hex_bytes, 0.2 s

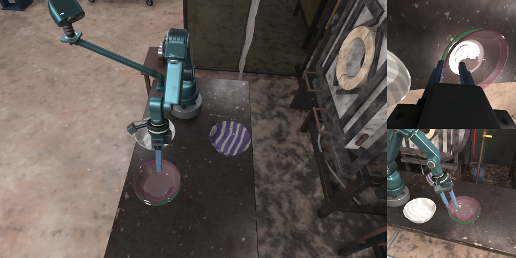R -107 761 410, -3 94 -35, 5 -35 -94, 29. Camera 1480, 1 80 59, 100 -1 0

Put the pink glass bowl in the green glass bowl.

800800800800800800A16
